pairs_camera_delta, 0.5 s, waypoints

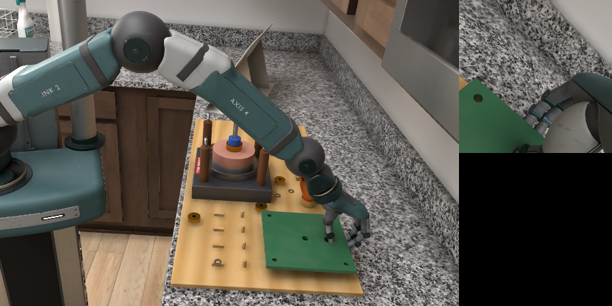R 240 187 926, -7 87 49, 100 6 3, 21, tips 15 28 124, 24 64 125, 6 64 125. Base. Camera 1556, 8 -87 -49

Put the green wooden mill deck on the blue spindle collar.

position x=-2 y=-33 z=-16 rotation rx=+0.1 ry=-0.7 rz=+0.1 grip=-15 thumb thumb_x=+4 thumb_y=+32 thumb_z=-13 index index_x=-2 index_y=-16 index_z=-6 middle middle_x=-1 middle_y=-17 middle_z=-8
